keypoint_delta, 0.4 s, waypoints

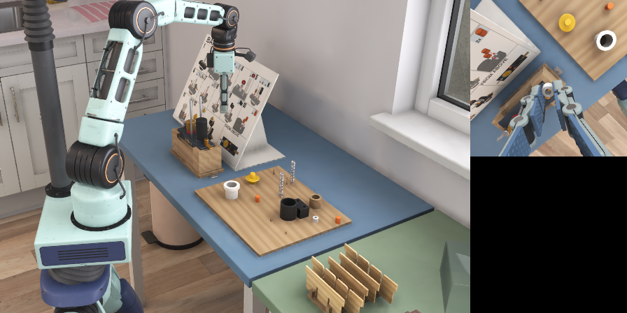R -29 765 1744, 0 100 1, 2 1 -100, 15. Base. Camera 1001, 0 48 88, 100 -1 0

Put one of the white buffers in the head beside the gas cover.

R395460564497499494500499505
